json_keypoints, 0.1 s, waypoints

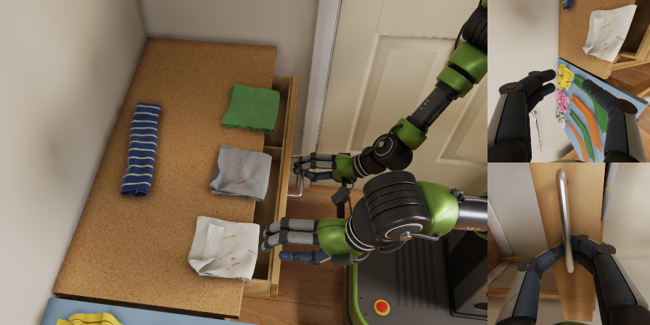R 445 -56 684, 100 5 -8, 8 0 100, 0, tips 0 -5 143, 12 0 144, -12 0 143. L 473 297 961, 85 -1 -53, -53 1 -85, 40, tips 0 29 145, 12 -28 147, -12 -28 146. Base. Camera 464 633 1697, 10 -56 -82, -99 -14 -3
{"right": {"points": [326.0, -62.2, 694.6, 444.6, -56.4, 674.5, 446.3, -56.4, 694.5], "thumb": [0.0, -4.6, 142.6], "index": [11.5, 0.4, 143.7], "middle": [-11.5, -0.1, 143.4]}, "left": {"points": [371.5, 298.3, 1024.6, 457.4, 297.7, 935.6, 489.1, 297.1, 986.4], "thumb": [0.0, 29.2, 145.3], "index": [11.5, -27.7, 146.7], "middle": [-11.5, -27.9, 146.4]}, "base": [0.0, 0.0, 0.000]}

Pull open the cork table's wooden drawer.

{"right": {"points": [310.7, -61.4, 696.0, 429.3, -55.3, 675.9, 431.0, -55.2, 695.9], "thumb": [0.0, 18.2, 128.6], "index": [11.5, -14.6, 135.0], "middle": [-11.5, -14.5, 135.2]}, "left": {"points": [371.0, 298.7, 1025.7, 456.7, 297.7, 936.5, 488.6, 297.6, 987.5], "thumb": [0.0, 30.1, 145.2], "index": [11.5, -28.0, 146.4], "middle": [-11.5, -28.7, 146.4]}, "base": [0.4, -0.1, 0.000]}
